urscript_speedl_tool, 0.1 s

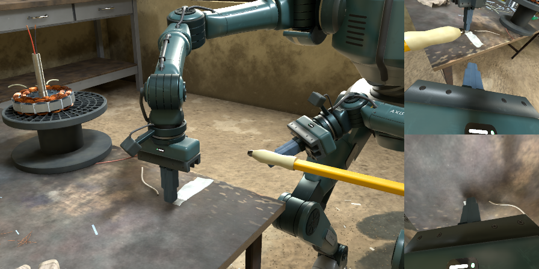R -70 413 696, -1 100 1, -86 -1 50, 0. L 139 387 788, -87 44 -22, -24 1 97, 0. Camera 432, -1 38 92, 100 2 0

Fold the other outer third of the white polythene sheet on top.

speedl(in_tool([0.029, 0.001, -0.074, 0.01, 0.00, 0.16]), a=5) # right
rq_move(255) # right
speedl(in_tool([0.000, 0.000, 0.000, 0.00, 0.00, 0.00]), a=5) # left
rq_move(254) # left
